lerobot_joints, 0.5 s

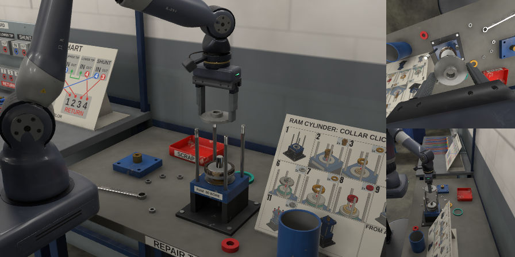R joints 38 27 85 0 68 -38, 408 -271 278, 0 0 -100, 0 100 0, 78. Torso joints 561. Base. Camera -528 -850 665, 77 53 -36, 57 -82 -2
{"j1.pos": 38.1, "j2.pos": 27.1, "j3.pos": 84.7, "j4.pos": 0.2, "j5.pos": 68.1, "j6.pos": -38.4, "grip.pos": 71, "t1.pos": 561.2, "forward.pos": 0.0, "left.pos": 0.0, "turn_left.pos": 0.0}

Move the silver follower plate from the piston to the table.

{"j1.pos": 26.0, "j2.pos": 21.4, "j3.pos": 93.0, "j4.pos": 0.2, "j5.pos": 65.6, "j6.pos": -26.4, "grip.pos": 57, "t1.pos": 561.2, "forward.pos": 0.0, "left.pos": 0.2, "turn_left.pos": 0.0}
